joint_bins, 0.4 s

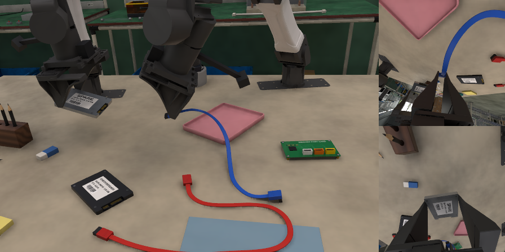R joints 13 9 98 78 83 -62, 327 -256 107, -11 10 -99, -96 25 13, 69. L joints 36 43 54 72 60 -50, 407 -20 89, -15 -51 -85, 99 -2 -17, 14. Camera 1007 39 362, -89 -5 -45, -2 100 -7

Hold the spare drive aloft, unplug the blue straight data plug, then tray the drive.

128 128 128 128 128 128 202 128 128 128 128 128 128 15
